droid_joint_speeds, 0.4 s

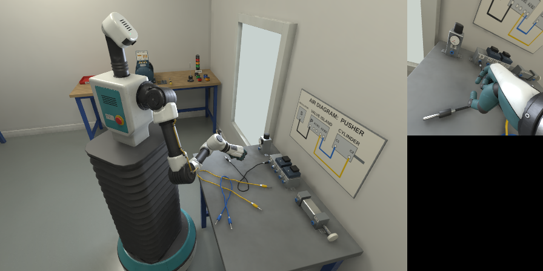R joints -20 23 105 -28 -61 92, 353 -441 60, 31 -10 -95, 39 -89 22, 10, tips 17 29 107, 17 65 108, 7 43 74, -10 41 66, -21 39 59. Torso joints 398. Base. Camera -636 -725 892, 74 39 -55, 46 -89 -1

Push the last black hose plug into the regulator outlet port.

[-0.26, 0.31, 0.16, 0.57, 0.39, -0.27, 0.89, 0.000, 0.000, 0.000, 0.000, 0.000, 0.000, 0.000, 0.000, 0.000, 0.000, 0.000, 0.000, 0.000, 0.000, 0.000, 0.000, 0.000, 0.000, 0.000]
